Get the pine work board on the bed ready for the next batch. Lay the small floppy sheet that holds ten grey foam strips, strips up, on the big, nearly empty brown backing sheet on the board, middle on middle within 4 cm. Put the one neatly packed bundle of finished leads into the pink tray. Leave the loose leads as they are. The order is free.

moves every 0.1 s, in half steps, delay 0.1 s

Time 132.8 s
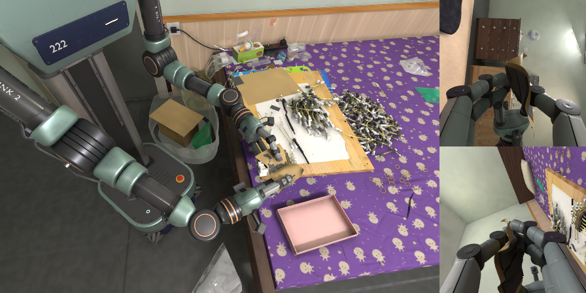C554 R546631318587500550483594529000t500493647i512505647m488505648e429602323 L542631334549508413504400493015t500517646i512484646m488484646e450620432

Lt500497500i500502500m500503500
Lt500495500i500504500m500504500
Lt500495500
Lt500495500i500504500m500504500
Lt500495500i500504500m500504500
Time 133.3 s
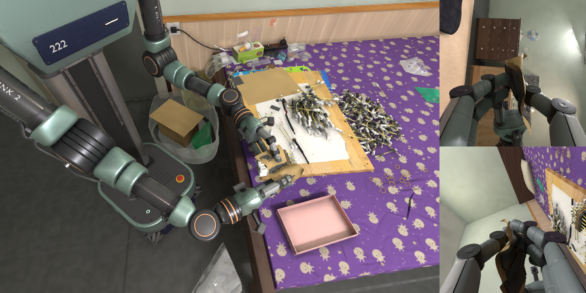C554 R546631318587500550483594529000t500493647i512505647m488505648e429602323 L542631334549508413504400493007t500512646i512488646m488488646e450620432

Lt500495500i500504501m500504501
Lt500494499i500504500m500504500
Lt500494500i500505500m500505500
Lt500494499i500506499m500506499
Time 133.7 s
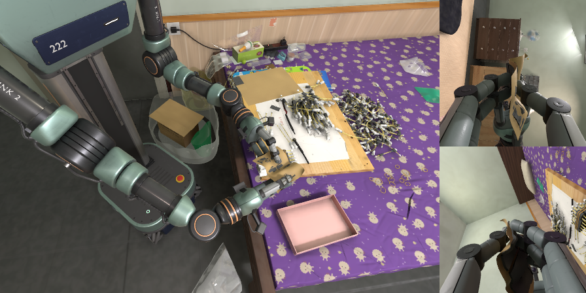C554 R546631318587500550483594529000t500493647i512505647m488505648e429602323 L542631334549508413504400493000t500508646i512491647m488491647e450620432

Lt500498499i500507499m500507499
Li500508499m500508499
Li500508499m500503499
Lt500493497i500504498m500504498
Lt500488496i500506497m500507497
